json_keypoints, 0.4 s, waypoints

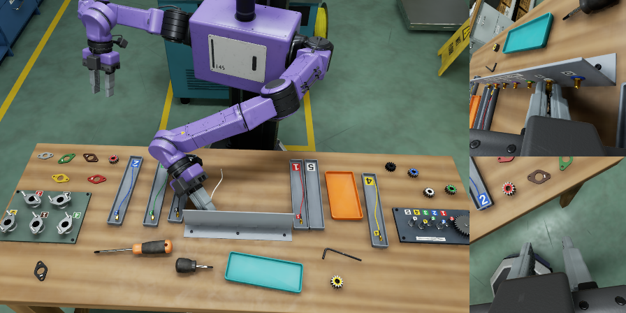R 419 -331 153, 37 0 -93, 0 -100 0, 38. L 640 102 41, 44 76 -49, 19 -61 -77, 8. Base. Camera 1128 357 950, -59 -22 -78, -34 94 0
{"right": {"points": [374.3, -330.3, 264.0, 419.0, -301.6, 152.6, 418.9, -359.5, 152.6]}, "left": {"points": [587.6, 11.4, 99.3, 642.5, 93.7, 30.0, 637.2, 110.5, 51.2]}, "base": [0.0, 0.0, 0.000]}

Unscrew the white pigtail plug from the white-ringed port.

{"right": {"points": [374.6, -329.7, 264.1, 419.4, -301.2, 152.6, 419.2, -359.1, 152.8]}, "left": {"points": [563.9, 87.8, 134.4, 642.4, 93.4, 43.3, 636.4, 112.4, 41.5]}, "base": [0.0, 0.0, -0.001]}
